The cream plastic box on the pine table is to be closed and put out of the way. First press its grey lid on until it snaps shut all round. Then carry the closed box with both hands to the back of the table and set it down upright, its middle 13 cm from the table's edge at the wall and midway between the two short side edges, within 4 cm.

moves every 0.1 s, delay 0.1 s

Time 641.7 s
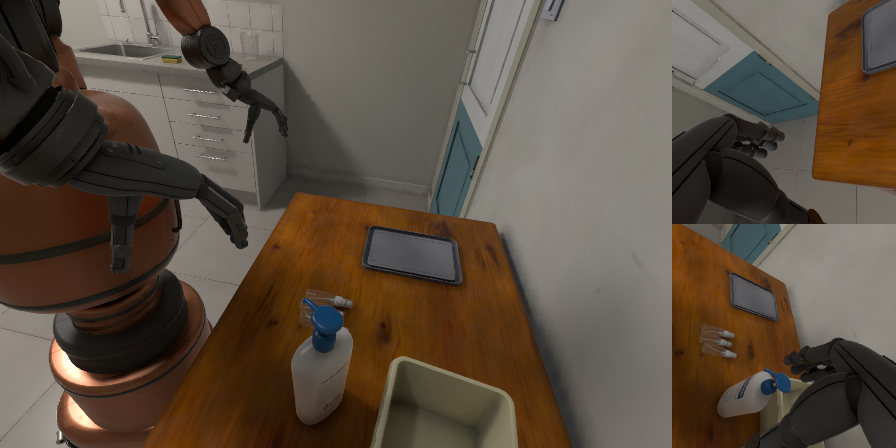C536 R465551309500600500584500554080t513490603i518589604m503590605r489590602e417448333 L464574440500600501416500446081t513510603i518411604m503411605r489410602e403462421

hold
R505500506501501500500
R513500514502503500500
R521501524504506500500
R528501532506508499500
R532501536506509499500
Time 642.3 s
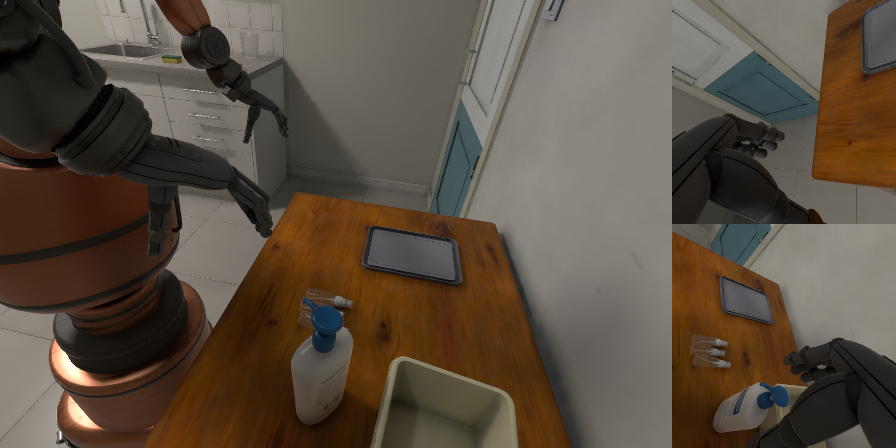C536 R472552316500600504588498548080t513490603i518589604m503590605r489590602e418447334 L464575440500600501416500446081t513510603i518411604m503411605r489410602e403462421

R534501537506509499500
R534501538506509499500
R533502538507510499500
R533502537507510499500
R534501537506509499500
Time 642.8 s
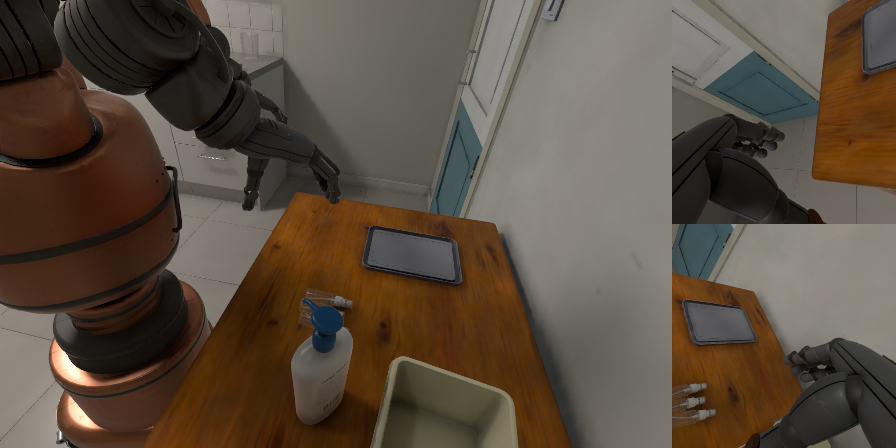C536 R490553337503599516595492531080t513490603i518589604m503590605r489590602e422448335 L464575440500600501416500446081t513510603i518411604m503411605r489410602e403462421

R534501537506509499500
R534501538506509499500
R533503538505508499500
R533505537504506499500
R534507537
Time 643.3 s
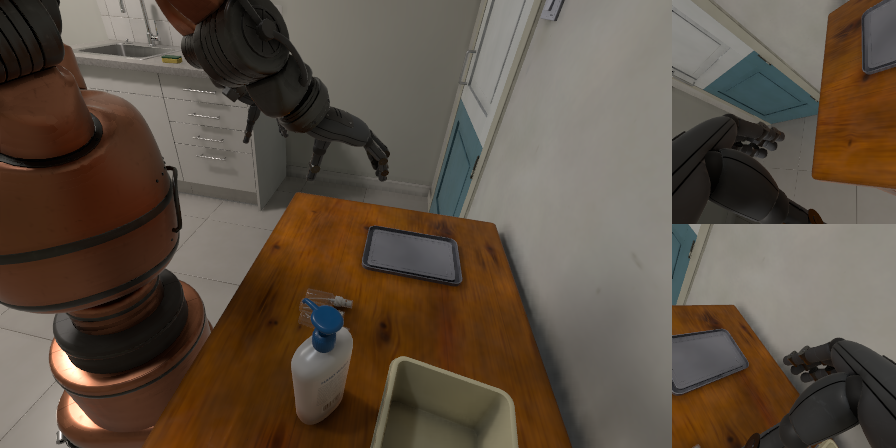C536 R509554359508596525598488515080t513490603i518589604m503590605r489590602e432453336 L464575440500600501416500446081t513510603i518411604m503411605r489410602e403462421

R534510537
R533513537498499500500
R532516536496497500500
R532518536494494500500
R532520535492491500500
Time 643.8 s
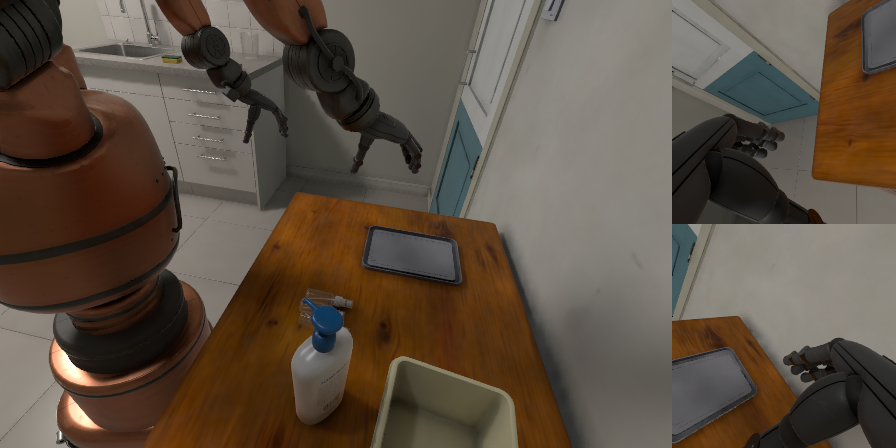C536 R527562379507597523598489518080t513490603i518589604m503590605r489590602e449462346 L464575440500600501416500446081t513510603i518411604m503411605r489410602e403462421

R532521535492490501500
R531521535492491501500
R531521534492491500500
R530520535492490500500
R527518531492492500500
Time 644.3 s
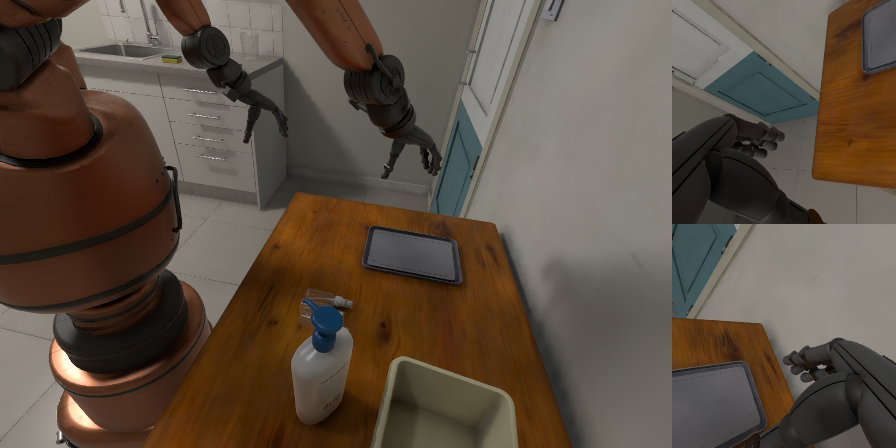C536 R543573398503600509593494536080t513490603i518589604m503590605r489590602e464478358 L464575440500600501416500446081t513510603i518411604m503411605r489410602e403462421

R522515524494494500500
R514509516497496500500
R505503506499498499500
hold
L499499500
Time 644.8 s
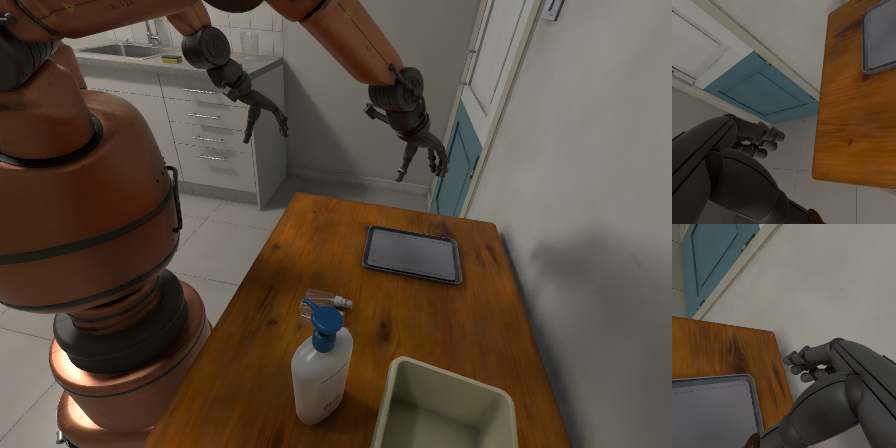C536 R551579407502600501590498544080t513490603i518589604m503590605r489590602e471493364 L464575440500600501416500446081t513510603i518411604m503411605r489410602e403462421

hold
hold
R500500499 L500500500
R500503499e500505499 L500504500e500504500
R500509500e500511499 L499510500e500510500
R499517500e500517500 L499516500e500517500
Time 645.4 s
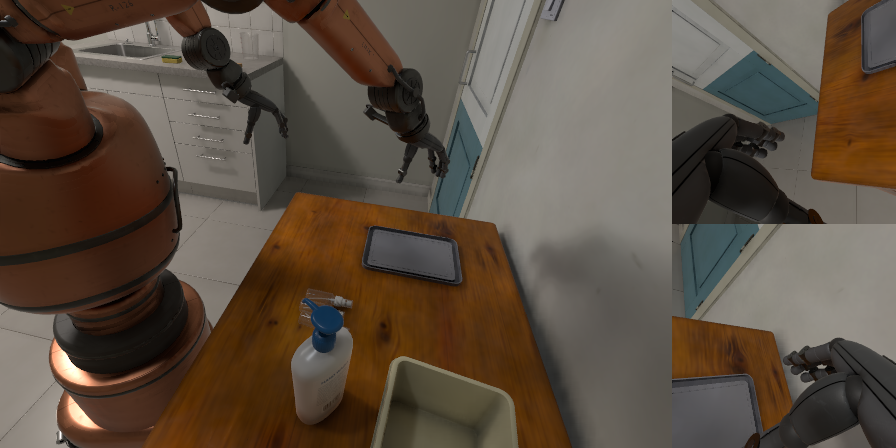C536 R551580407502600501590497544080t513490603i518589604m503590605r489590602e471493364 L464576440500600501416500446081t513510603i518411604m503411605r489410602e404463421

R500522500e500521500 L500521500e501521501
R500526500e501525501 L500526500e504524503
R500523500e501523501 L500524500e503523502
R500521500e500521500 L500521500e500521501
R499521500e500521500 L500521500e500521500
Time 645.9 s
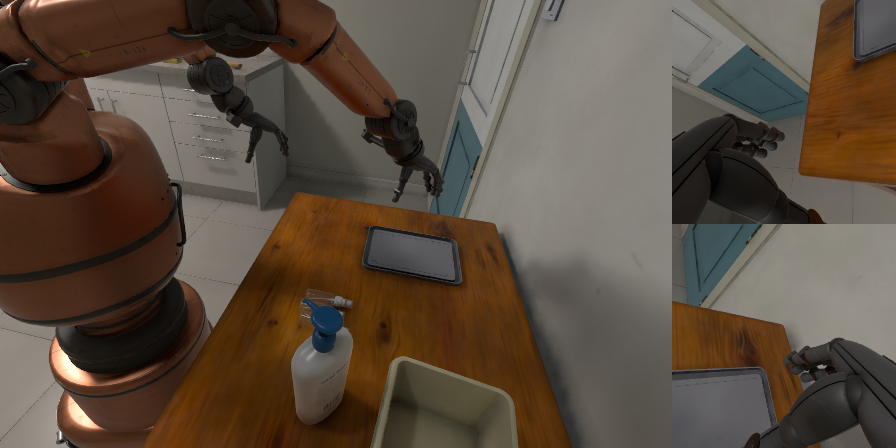C536 R551593407502600501590497544080t513490603i518589604m503590605r489590602e471504365 L464588440500600501416500446081t513510603i518411604m503411605r489410602e405474422

R499521500e500521500 L499521500e500521500
R500520500e500521500 L500520500e500520500
R500519500e500520500 L500519500e499520500
R500520500e500521500 L499520500e500521500
R499520500e500521500 L499520500e500520500
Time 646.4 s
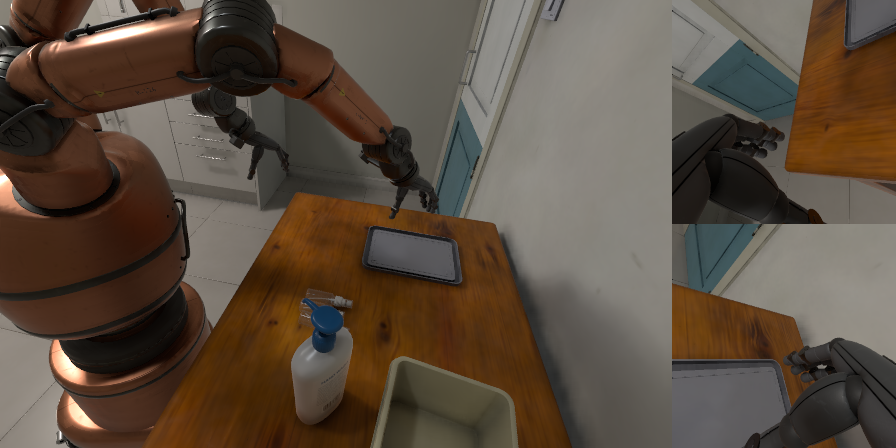C536 R551604407502600501590497544080t513490603i518589604m503590605r489590602e471516365 L464600440500600501416500446081t513510603i518411604m503411605r489410602e405486422

R499520500e500520500 L500520500e500520500
R500519500e500520500 L500519500e500520500
R500517500e500519500 L500517500e498519499
R500512500e499516499 L500512500e495516496
L499506500e496508497
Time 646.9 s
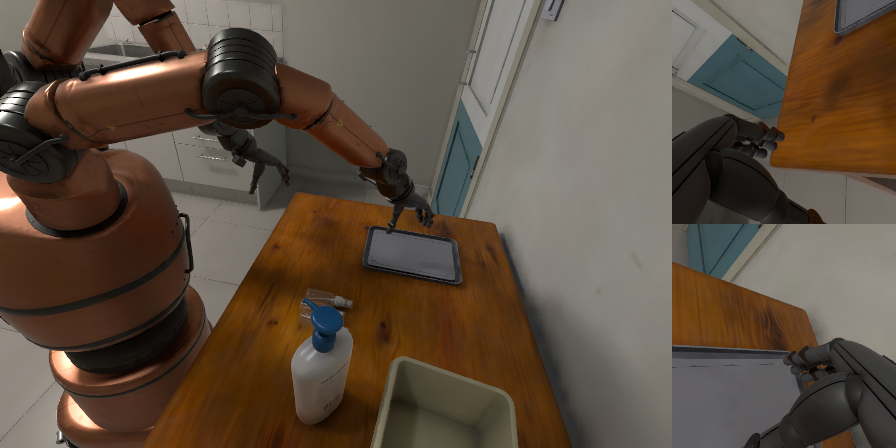C536 R551615407502600501590497544080t513490603i518589604m503590605r489590602e471527364 L464610440500600501416500446081t513510603i518411604m503411605r489410602e404496422

L499501500
hold
hold
hold
R503512498500501501500 L498501501494497500500t500497501i500503501m500504500r500504500
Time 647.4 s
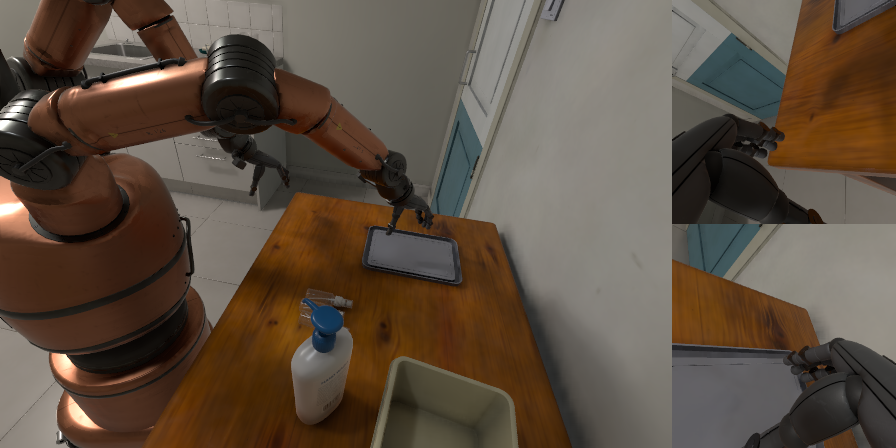C536 R551615407502600501590497544080t513490603i518589604m503590605r489590602e471528364 L464611440500600501416500446081t513510603i518411604m503411605r489410602e403498421

R506523496 L496501502488494499500t500489501i500512501m500512500r500512500
R507528496499501500500 L495502503485493499500t500488501m500512500r500512500
R506527497499502500500 L495502503484493499500t500488500i500511500m500512500r500512500
R503522498500501500500 L495502502484493499500t500490500i500510500m500512500r500512500
R500517500 L495502503484493499500t500488500i500511500m500512500r500512500
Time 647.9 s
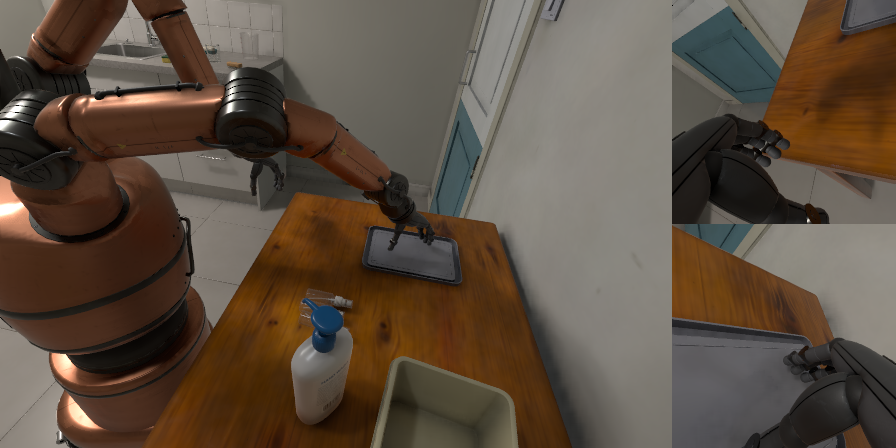C536 R554627405501600500591499542080t513490603i518589604m503590605r489590602e473538366 L462612440503597478422488438060t513497605i518425606m503425605r490425602e405496438

R494511502 L494502503483492499500t500488500i500511500m500512500r500512500
R487506505 L494502503483492499500t500490500i500506500m500505500r500505500
R474505509 L495502502484493499500t500497500i500505500m500505500r500505500
R462505512 L495503502484493499500t500497500i500503500
R455505513m501497501 L495503503484492499500t500497499i500504499
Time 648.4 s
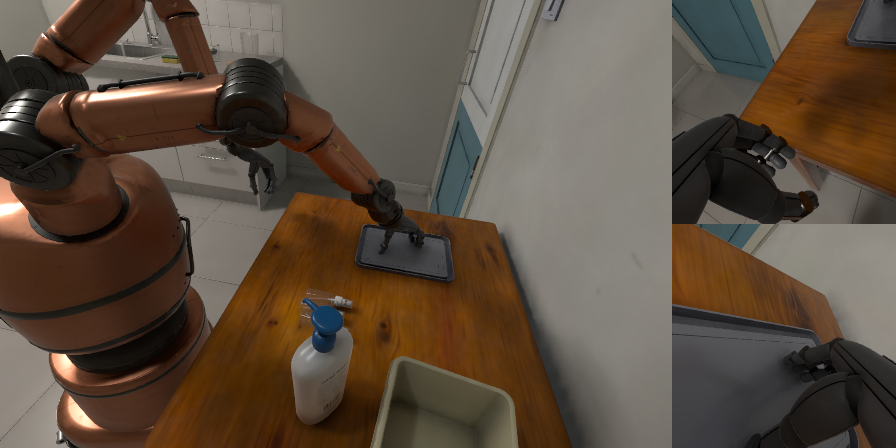C536 R547630408503600501590497543080t512490603i518589604m503592604r489590602e473536370 L459613440510586450431470434034t513484605i518438606m503438605r490437602e403499463

R453505513m501496501 L494503503484492499500t501488497i500508498m500504499
R453505513t502499500 L495503502483493499500t500499500i500501500m500501500
R453504513t503499500m501495502 L495503502483493499500i500498501
R453504513499501502500 L494504502484493499500i500496501m500498500
R453504513m501495502 L494504502484492499500
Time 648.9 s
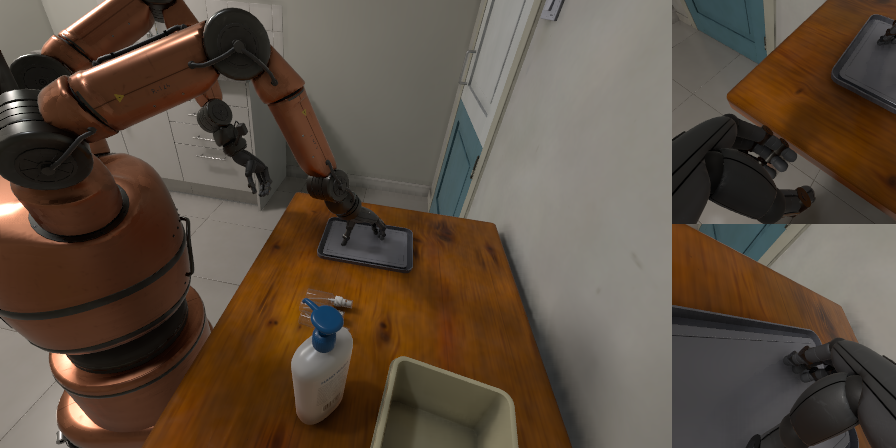C536 R524630415503600501590497543080t512489603i518589604m503592605r489590602e463520393 L456614441521567429439452437028t513480604i518440605m503440605r490439602e398509487

R452505514m501494501 L495504502484492499500
R452505514 L495504502484493499500
R452505514t502499500m501493501 L494504502484492499500
R452504514 L493504501484492499500
R452504514e473497530 L493504501484491499500
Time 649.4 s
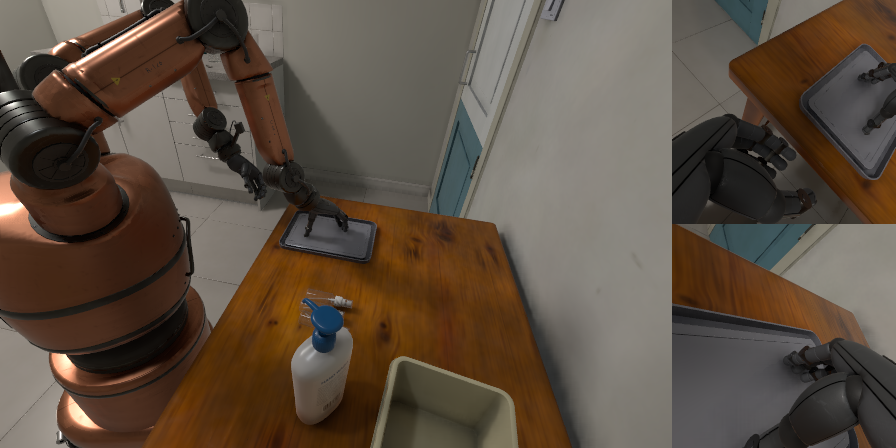C536 R500630423503600501591497542080t513489603i518589604m503591605r489590602e451514410 L454615441534543416447435445030t513481605i518439605m503439605r490439602e388526506

R453504514e472499529 L494504501485491499500
R459504512t501501500m502493502e476499523 L493505501485490500500
R467504509e482499516 L492505500485490501500
R480500505e489496506 L492505500486489501500
R491494501t500501501 L492505500487488502500
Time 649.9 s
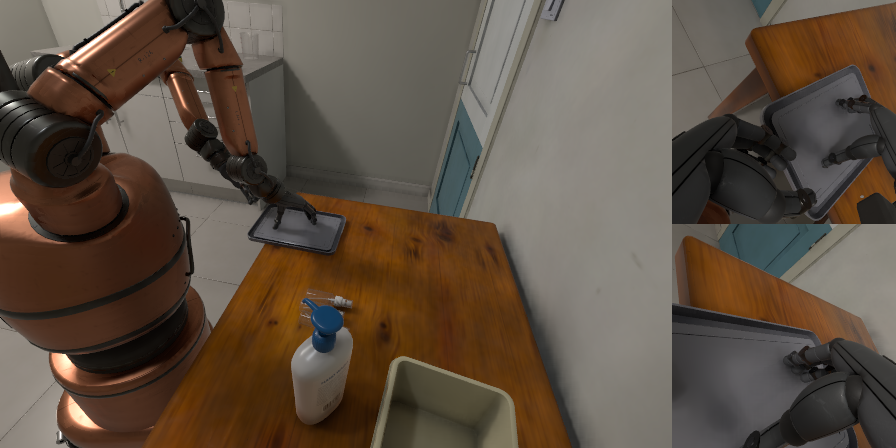C536 R480630429503600501591497542080t514489603i518589604m504591605r489590602e437512423 L450617441549519415455422457030t513481605i518439605m503439605r490439602e375547517

R498484499 L491505500487488502500
R501473498t499500500m499501500 L491505499487488502500
R503463495t499499500m499505499 L491505499488487503500
R508457491500502501500m499505499 L491505499489487504500
R517462481500505502500 L490505499489487504500
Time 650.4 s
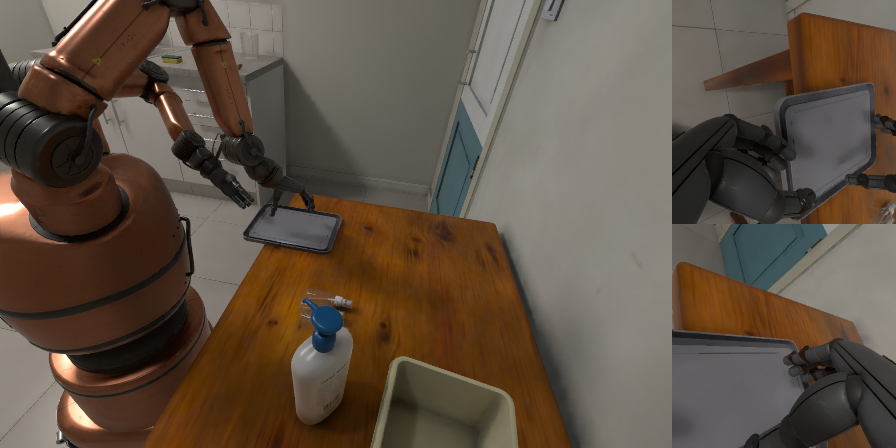C536 R480617428501600501591498542080t513489603i518589604m504587606r489590602e433501417 L446619441568502427468411468030t513481605i518439605m503439605r490439602e362566520

R525471471500507504500 L490505498489487505500
R531480465500508505500 L490506498490486505500
R533485462500509505500 L490506498490486506500
R533487462500509505500 L490505499490486506500
R533487462500509505500 L490505499491486505500
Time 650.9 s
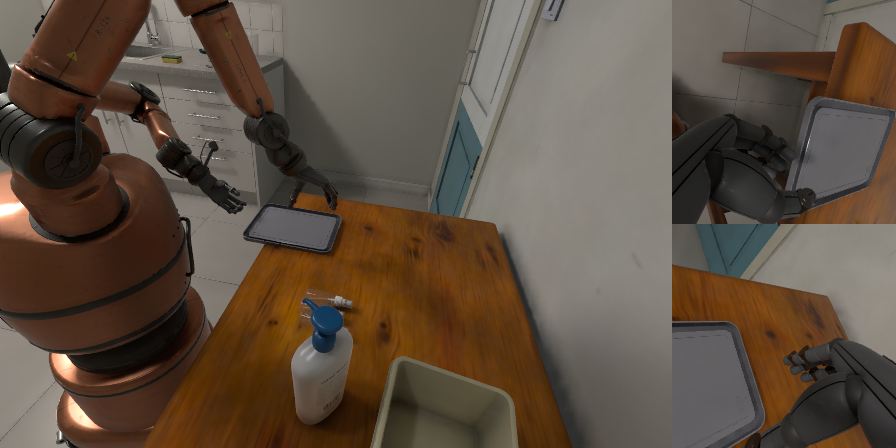C536 R495604411494600501596506528080t513490603i518589604m504589606r489590602e437490395 L441622441584497447484403480030t513481605i518439605m503439605r490439602e352582517

R533487462499509505500 L490505498491487505500
R533487462499509505500 L491505498490487506500
R532487461500509505500 L494506497490486506500
R531488460500509505500 L498508495491487505500
R529489458500509505500 L503508493494491504500
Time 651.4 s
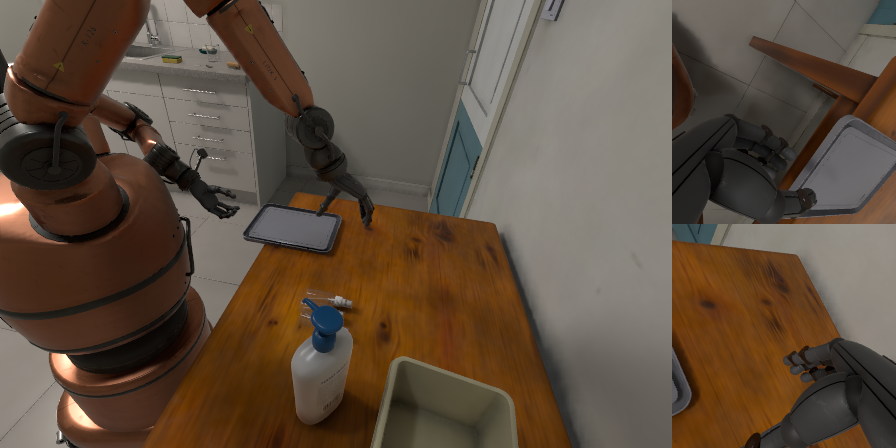C536 R513597390484599502598515511080t513490603i518589604m504589606r489590602e445490374 L438625441596498470497400495030t513481605i518439605m503439605r490439602e345596510

R526491456500509505500 L508508493497495502500
R523493454500509505500 L511507493499498501500
R519494453500509505500 L511506494e515504496
R515496451500508504500 L511506494e517500499
R512498450500508504500 L510505495e516498500
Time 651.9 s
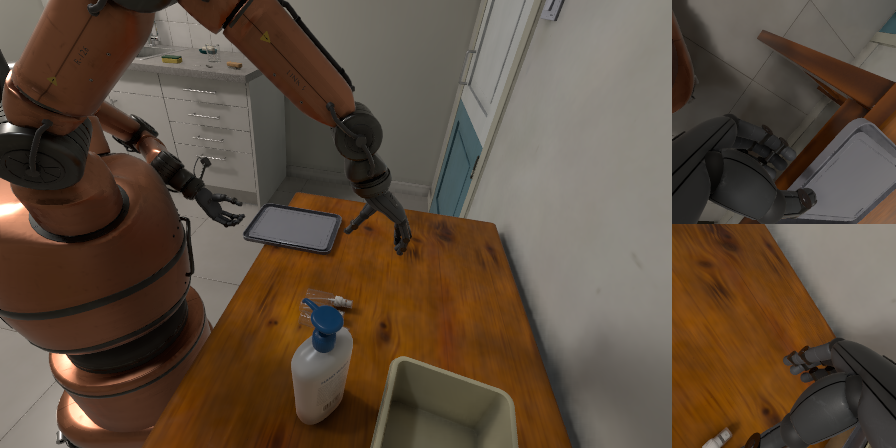C536 R525593365475597505597525495080t513490603i518589604m504589606r489590602e450496360 L442629437597500477500400500030t513481605i518439605m503439605r490439602e349604504

R508500449500508504500 L506503496e510499500
R505501449500508504500 Le504499500
R502502448500507504500
R501502448500507503500
R500503448499507503500
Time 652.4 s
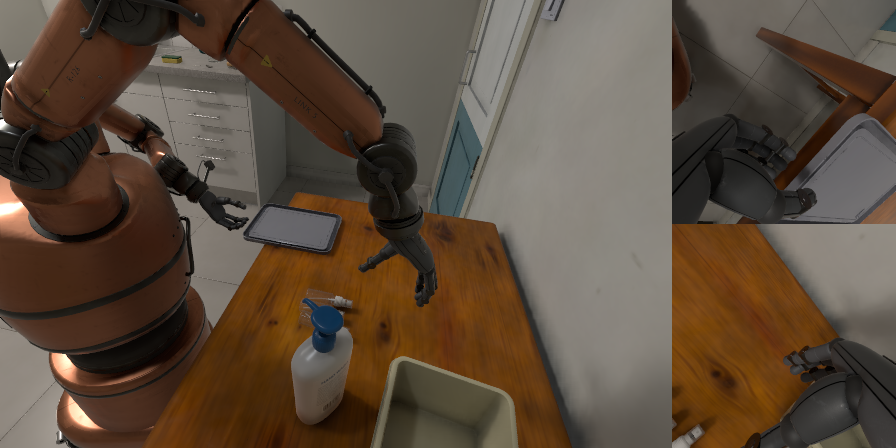C536 R529593338469595509593532481080t513490603i518589604m504589606r489590602e454502349 L445630436597500477500400500030t513481605i518439605m503439605r490439602e354603504

R500503448499507504500
R500504449500506504500
R500504451500506503500
R500502459500506503500
R500501469500504502500
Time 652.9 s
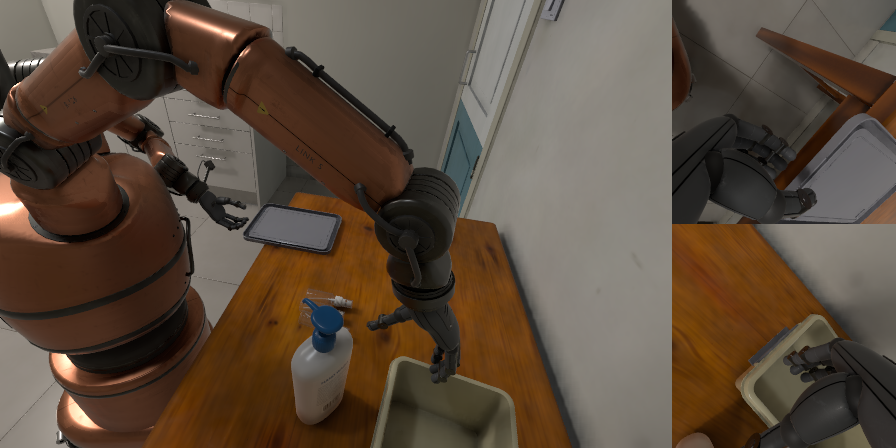C536 R529595310464592513587538470080t513490603i518589604m504589606r489590602e457512339 L445630436597500477500400499030t513481605i518439605m503439605r490439602e354603504

R499501483500502501500
hold
R500499500
hold
R500501501t500507501i500495501m500495499r500494500 L501501500
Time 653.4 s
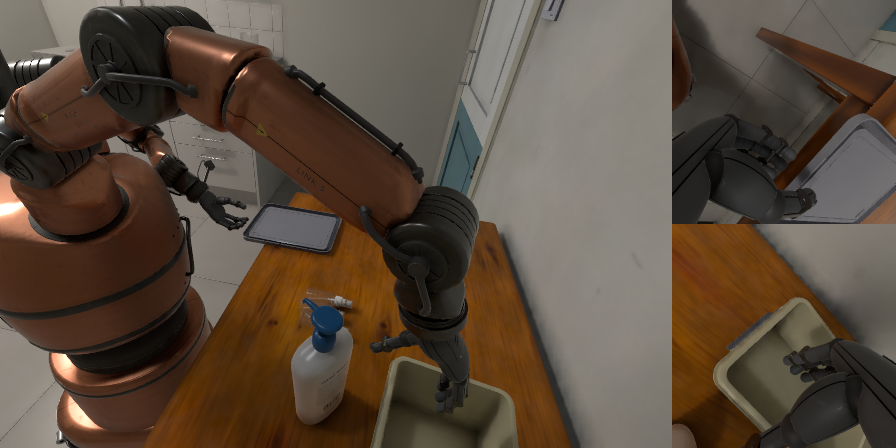C536 R529595304463592514586540468080t513490603i518589604m504589606r489590602e459518335 L445630436597500477500400500030t513481605i518439605m503439605r490439602e354603504

R498506503t500513501i500488501m500489499r500488500 L505504498e509498501
R495511505t500513501i500487501m500489500r500488500 L510508496e519495502
R495513505t500510500i500489500m499487500r500489500 L512508495499499500500e524492502
R496513504i500489499m499488500r500488500 L512506495e524491501
R496513503i500489500m500488500r500488500 L512504496500500500500e522491500
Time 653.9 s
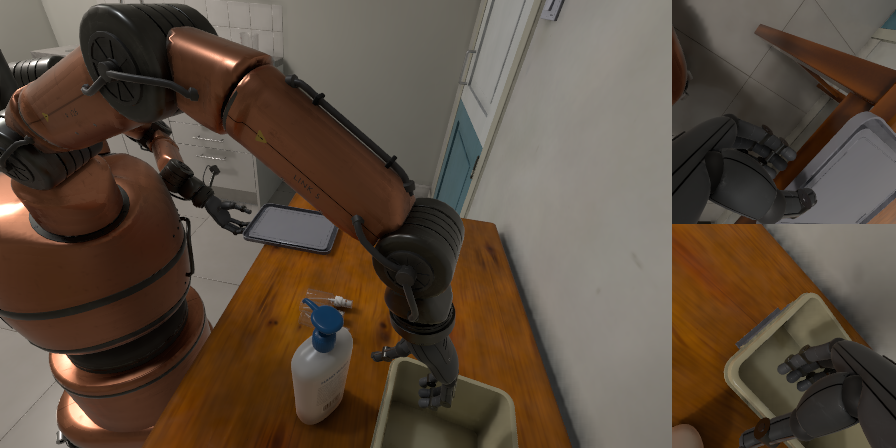C536 R527600306463592514586540468056t513505606i518574606m503574605r490575602e459517336 L449633434597500478500400500030t513481605i518439605m503439605r490439602e360601505

R497514503t500503498i500494500m500493500r500490500 L513502496e519493499
R499514501t500510500i500495500m500495500r500495500 L513500497e518493499
R499514500t500503500i500498500m500499500r500497500 L513499497e517493498
R499514500t500512499i500492499m500496499 L512499497e515496497
R500512500t500504500i500499500m500498500 L511500497e511499496
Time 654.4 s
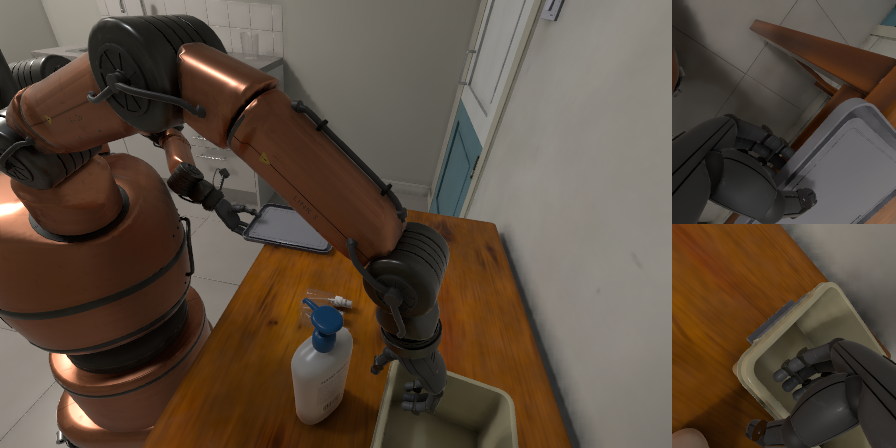C536 R526608307463592514586540468040t513511605i518564605m503565605r490563602e460519336 L456634433597500477500400500030t513481605i518439605m503439605r490439602e371597505

R500507500i500499500m500499500 L507500498e506500497
Rt501511498i500495499m500496500 Le503499499
Rt499500500i500501500m500500501
Rt499498500
Rm500502500
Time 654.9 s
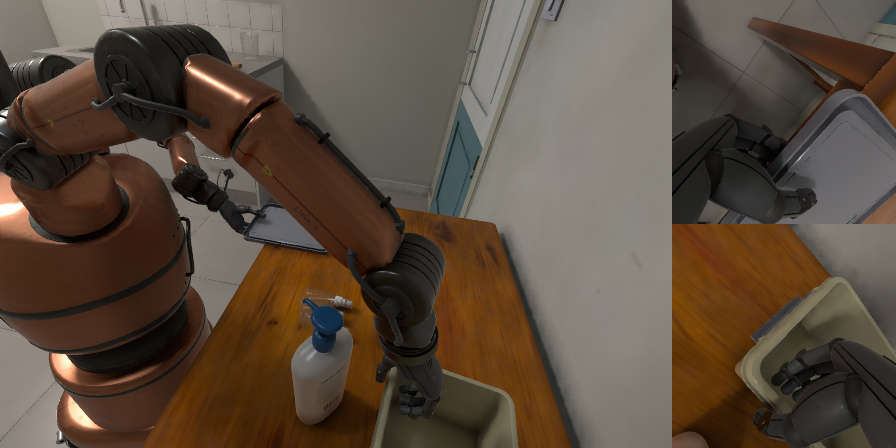C536 R526610307463592514586540468028t513520604i518560605m503561605r490563602e460521335 L458634432597500477500400500030t513481605i518439605m503439605r490439602e374597504

hold
Rt500504500i500496500m500494499r500495500 Lt500494500i500505500m500504500r500505500
Rm500495500
Rt500505500i500496500m500495500r500495500 L500499500i500506500m500504500r500505500
Rt500504500i500496500m500496500r500495500 Lt500496500i500506500m500504500r500505500
Rt500503500i500496500m500495500r500495500 Lt500496500i500506500m500504500r500505500
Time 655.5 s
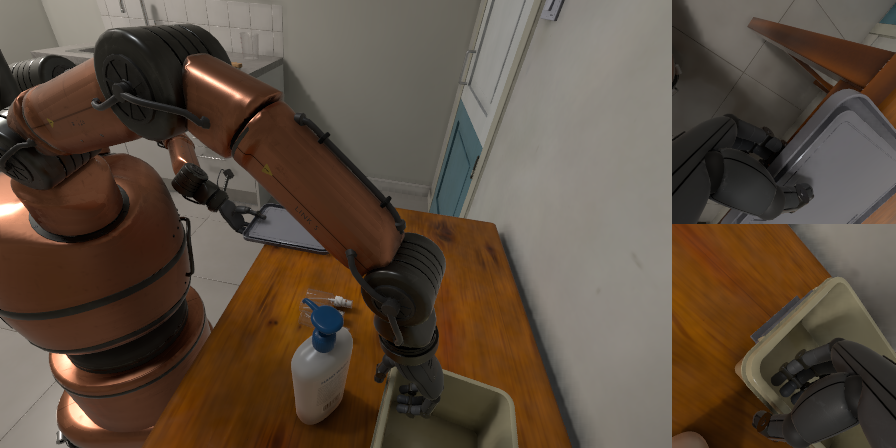C536 R526610307463592514586540468025t512520604i518558605m503558605r490558602e460521335 L458634432597500477500400500020t513476605i518444605m504443605r490444602e374597504

Rt500503500i500496500m500495500r500495500 Lt500496500i500506500m500504500r500505500
Rt500504500i500496500m500495500r500494500 Lt500495500i500506500m500504500r500505500
Ri500496500m500495500r500494500 Lt500495500i500506500m500504500r500505500
Rt500504500i500496500m500495500r500494500 Lt500495500i500506500m500504500r500506500
Rt500499500i500496500m501500500r500494500 Lt500495500i500505499m500505500r500506500
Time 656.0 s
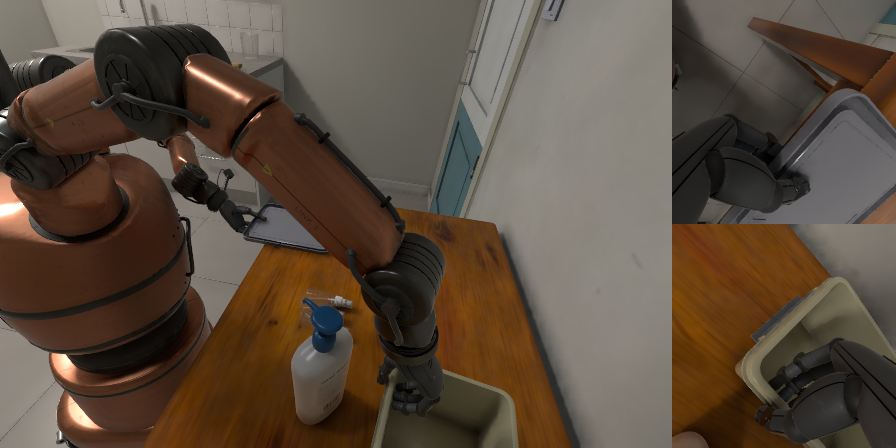C536 R526610307463592514586540468014t513525604i518552605m503551605r490550602e460521335 L458634432597500477500400500007t513470605i518453606m504449605r490451602e374597504

Ri500495500m500501500r500499499 Lt500500499i500504499m500505500r500505500
Ri500495500r500500499 Lt500501499i500502499m500505500
Lm500505500r500501499
Rt501513497i500495498m500496499r500499500 Lt500492498i500503499m500500499r500502499
Rt502524492i499490495m500493497r500498499 Lt502481494i499509497m500502498r500502499
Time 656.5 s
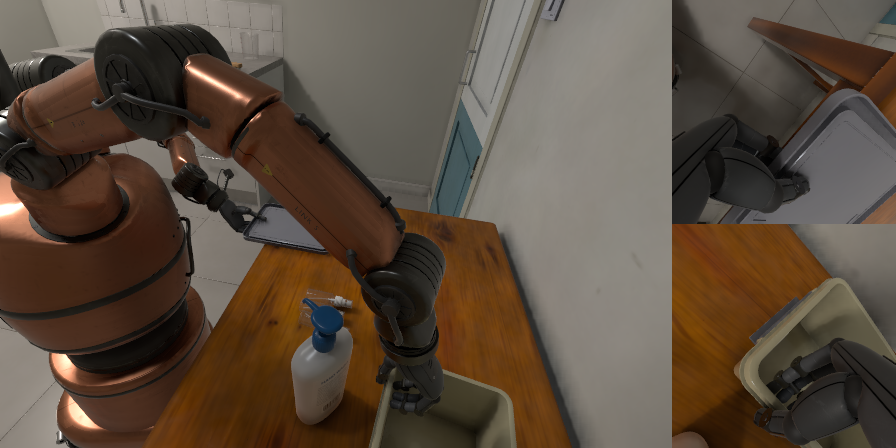C536 R526610307463592514586540468014t512522605i518548606m503551606r489547602e460521335 L458634432597500477500400500002t513471604i518457605m504456605r489457603e374597504

Rt504532487i499485493m501491496r501496499 Lt503472487i498515493m500505496r501503499
Rt503529487i499485492 Lt504471486i498517492r501505498
Rt503529487i499484493m500492497 Li498517491
hold
Rr500497499
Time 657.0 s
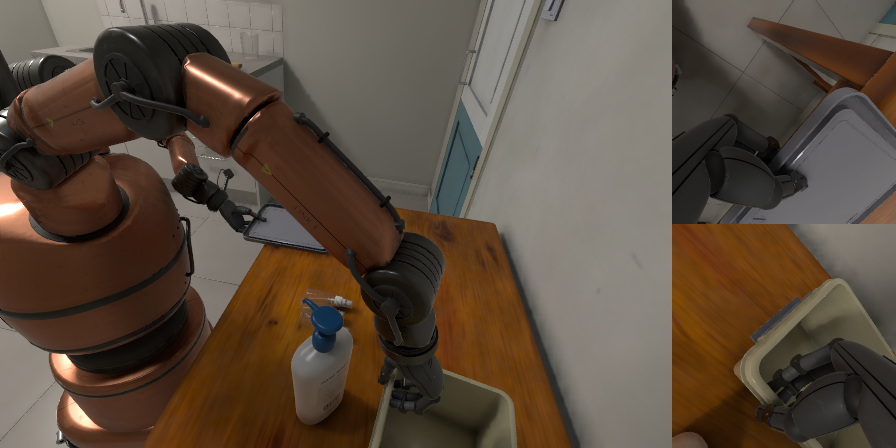C536 R526610307463592514586539468009t513525605i520547605m504548605r490546602e460521335 L458634432597500477500400500000t513467604i518458605m503457604r489457602e374597504

hold
hold
hold
hold
R500500500500498501500
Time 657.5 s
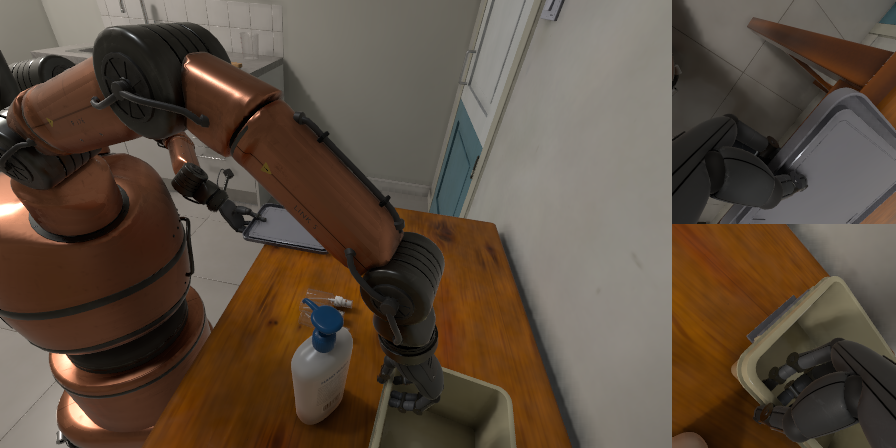C536 R526610307463592514586539467009t514524605i523545605m503547604r490545602e460521336 L458634432597500477500400500000t513467604i517458605m503457604r489457602e374597504

R500500501500493501500t502531486i493485492m501494497
R500500501500489500500
R500500500500486500500
R502500505501486501500 L499495500
R506501514501487501500 L500485500
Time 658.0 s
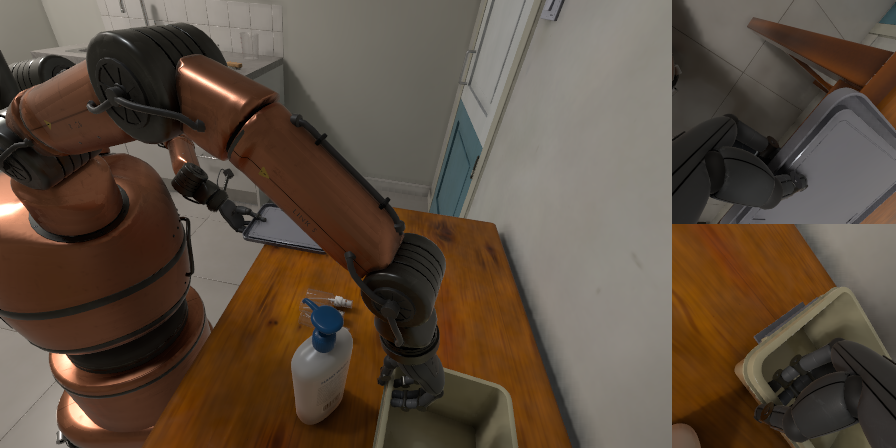C536 R526610307462592507590539482009t514525605i519547605m503546604r490544601e460521334 L458634432597500477500400500000t513467604i517458605m503457604r489457602e374597504

R509501523500489500500 L501473502501500499500
R512501530500493500500 L501465505503501499500
R514501534500497501500 L503463510507501498500
R514501535500498501500 L505464518511502496500t502473486i499519491
R514501535500498501500 L507466522514503495500
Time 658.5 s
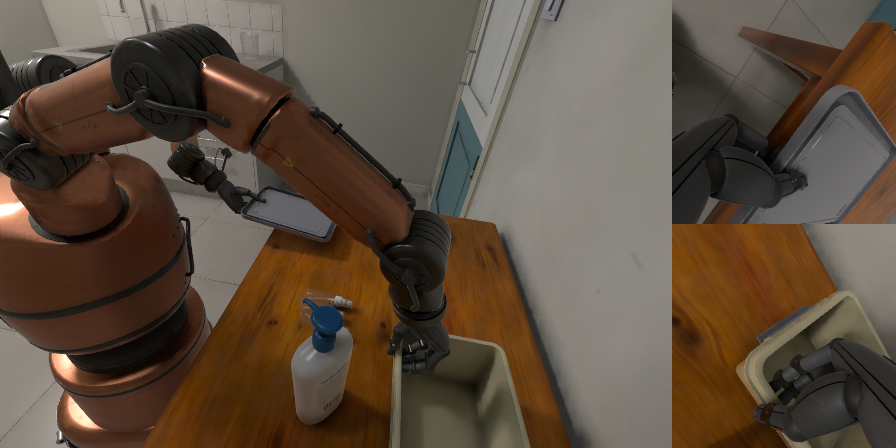C536 R532611321461592502592539495009t514525605i519547605m503546604r490543601e462522339 L459618435597500476498400492000t513467604i517456606m503457603r489459602e378587508

R514501535500498501500 L507468524515503495500
R515501535500498501500t501530486m501496498r500499500 L507469524516503495500
R515501535500498501500 L507469525516503495500
R514501535500498501500 L507469525516503494500
R514501535500498501500 L507468524516503494500e491464509
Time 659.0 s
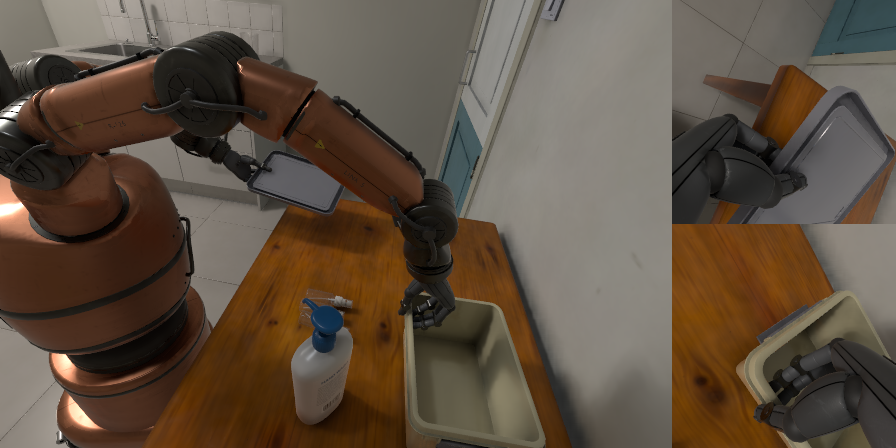C536 R540611340461592500592539498009t514525605i519547605m504546604r490543601e467524348 L463601449595500470488407464000t513466604i517456606m503457603r490459602e379566515

R512500535500497501500 L506471522514502495500i499520490e491469506
R510500535500497501500 L505476519512502496500e491473504
R508501536501497500500 L503484513517501494500e500482500
R505501536501496500500t500530486i498483492r500498499 L502493506528500490500e514493495
R501501536500495501500 L501498501538500486500e525503489
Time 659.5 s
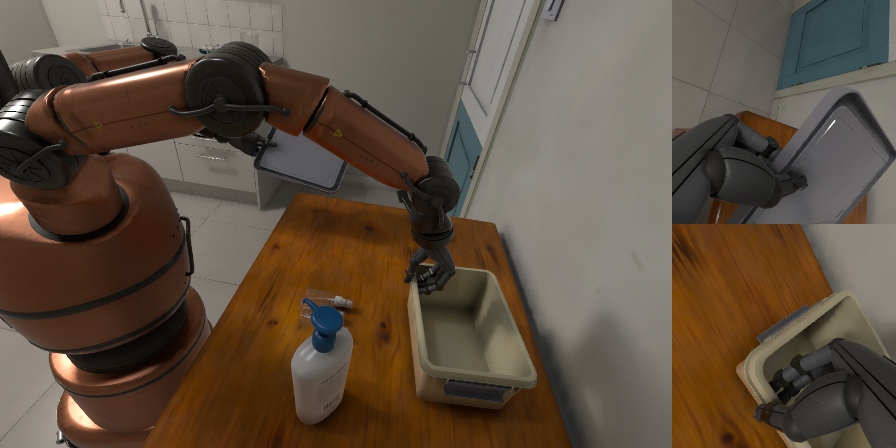C536 R546611359462592499592538503009t514525605i519547605m504547604r490543601e470528358 L465589459594500467478425438000t513467604i518456606m503457603r490459602e375550517

R498501536500495501500 L500500499544500483500
R494500537500494501500 L500500499547500482500
R490500536500493501500t500530486i500484493m500496499 L500499500548499481500
R487501535500493501500 L500499500548499481500
R485501534500493501500 L500499499548500481500e521502486
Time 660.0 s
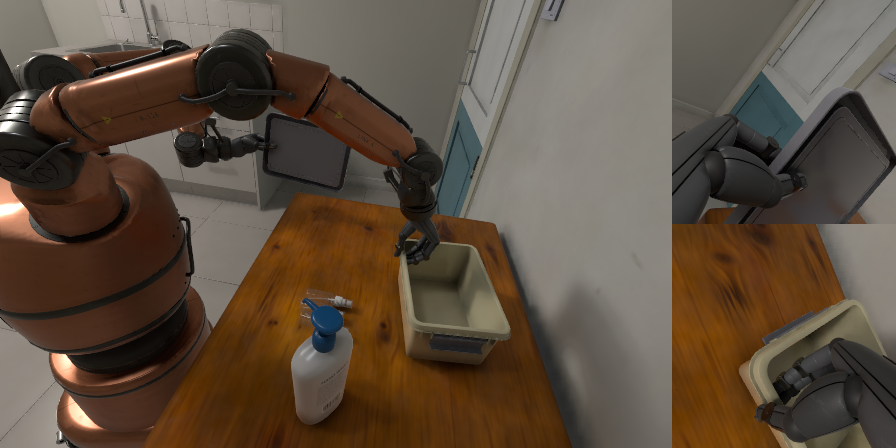C536 R543611378462592494591539513009t513526604i515547605m504547604r490541600e470525368 L465589459594500467467506406000t513467604i518456606m503457603r490459602e391551509

R483500533500493501500 L500499499548500481500t502473486m501504499r500501500
R481500533500492501500e497492508 L500500500548500482500e490523507
R480501532500492501500e494489510 L500499500548500482500e479525515
R479500532500492501500 L498499502548499481500m500504498r501503499e484512511
R480500531500492501500t499529487 L500499500545500483500
